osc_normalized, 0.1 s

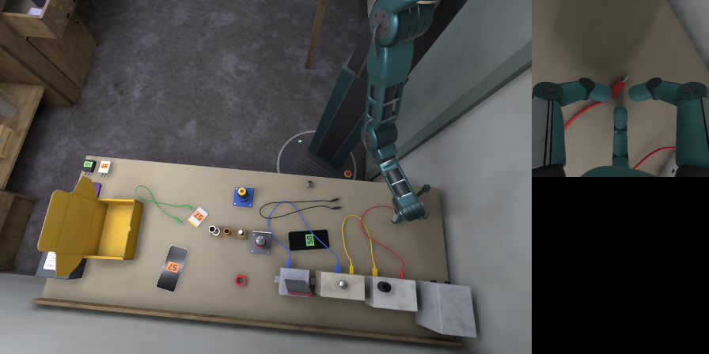R 201 433 24, -9 49 -87, 77 59 25, 24, tips 0 -20 136, 18 10 136, -17 10 136. Base. Camera 688 71 1072, -24 -17 -95, -61 80 1

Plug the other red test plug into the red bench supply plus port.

[0.004, 0.004, -0.025, 0.000, 0.000, 0.000, 0.68, 0.000, 0.000, 0.000, 0.000, 0.000, 0.000, 0.000, 0.000, 0.000, 0.000, 0.000, 0.000]
